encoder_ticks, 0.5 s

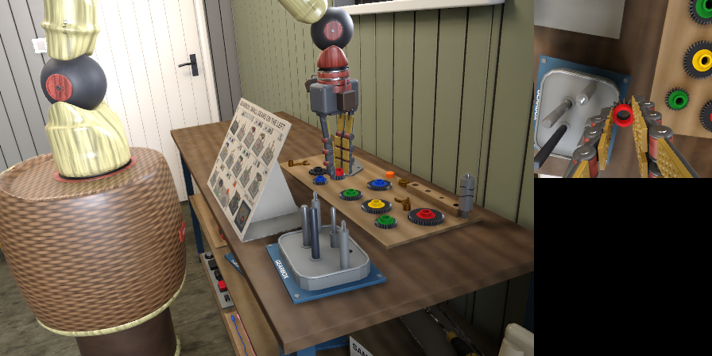R joints 7 13 34 92 0 41 54, 575 -62 180, 0 0 -100, 88 48 0, 21. Torso joints 252. Base. Camera 428 -911 494, -1 93 -36, 99 -3 -10
2124,2193,2434,3099,2052,2512,2665,21,252,0,0,2048

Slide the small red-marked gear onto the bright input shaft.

2228,2105,2464,3202,2041,2470,2556,12,252,0,0,2048
